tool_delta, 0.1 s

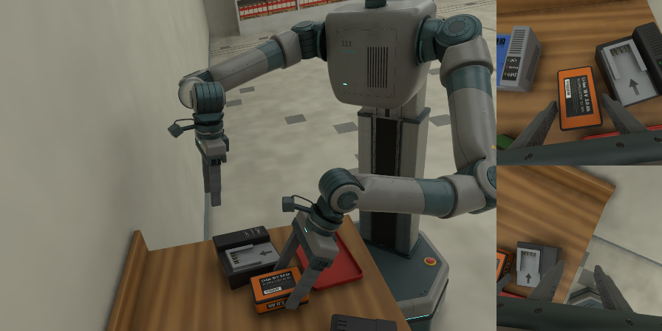R -181 527 788, -16 98 -7, -34 1 94, 62. L -20 646 566, -52 85 -9, -18 0 98, 92. Camera 684, -8 50 86, 99 16 0

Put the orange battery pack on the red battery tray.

R500500500500500500500 L500500500500500500460
